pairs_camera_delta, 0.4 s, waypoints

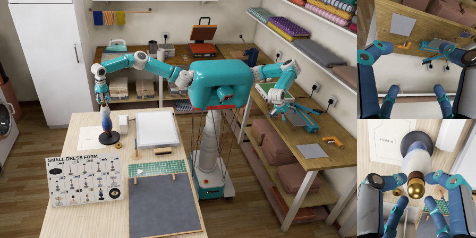R -483 -119 1694, -4 80 60, 92 27 -30, 39, tips 0 -26 123, 26 0 123, 0 26 123, -26 0 123. L 633 -34 1564, 52 44 73, -84 12 52, 84, tips 0 48 123, 49 0 123, 0 -49 123, -49 0 123. Base. Camera 1257, 4 -80 -60

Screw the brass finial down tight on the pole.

R: position x=+0 y=+0 z=+0 rotation rx=+1.2 ry=-31.2 rz=-23.1 grip=-8 thumb thumb_x=+0 thumb_y=+4 thumb_z=+0 index index_x=-5 index_y=+0 index_z=+0 middle middle_x=+0 middle_y=-5 middle_z=+0 ring ring_x=+6 ring_y=+0 ring_z=+0 | L: position x=+0 y=+0 z=+0 grip=+1 index index_x=+0 index_y=+0 index_z=+0 middle middle_x=+0 middle_y=+0 middle_z=+0 ring ring_x=+0 ring_y=+0 ring_z=+0 | base forward=+0 left=+0 turn_left=+0.0
